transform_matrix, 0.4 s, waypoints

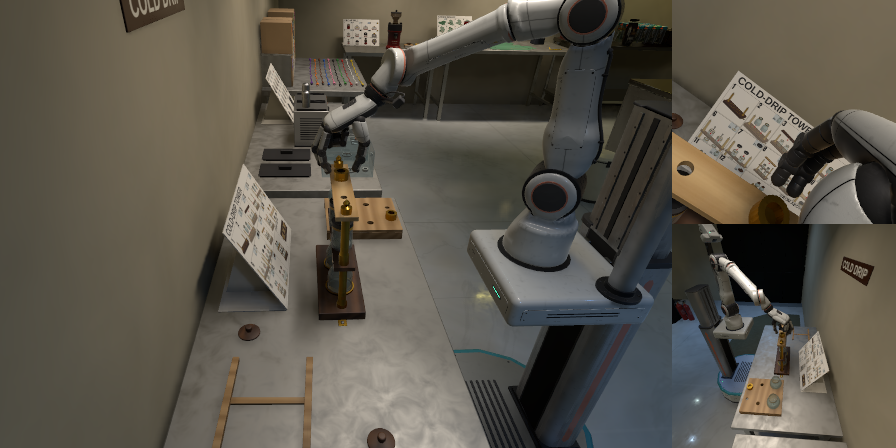R 528 -237 367, 0 -1 -100, 100 0 0, 55, tips 22 28 177, 34 105 178, 9 105 178, -14 58 91, -31 56 81. Base. Camera 622 829 840, -7 -85 -53, -100 6 3
matrix: 0.003 1.000 0.005 0.528 1.000 -0.003 -0.007 -0.237 -0.007 0.005 -1.000 0.367; gripper: 0.055; thumb: 0.022 0.028 0.177; index: 0.034 0.105 0.178; middle: 0.009 0.105 0.178; ring: -0.014 0.058 0.091; little: -0.031 0.056 0.081
base: 0.000 0.000 0.000

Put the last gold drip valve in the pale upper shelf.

matrix: 0.003 1.000 0.004 0.513 1.000 -0.003 -0.007 -0.246 -0.007 0.004 -1.000 0.410; gripper: 0.056; index: 0.034 0.104 0.178; ring: -0.014 0.057 0.093; little: -0.030 0.056 0.083
